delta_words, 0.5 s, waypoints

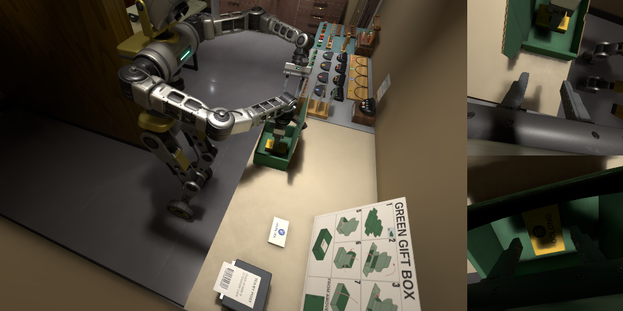R 207 692 644, 0 100 0, -32 0 -95, 74. L 271 566 824, -14 90 -42, -95 -1 31, 49. Base. Camera 1574, 1 78 63, 100 -2 0

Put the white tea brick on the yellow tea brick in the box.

R left 24 up 68 near 46 tipnear 1 tipright 2 open 11 L right 0 tipaway 0 B500500500
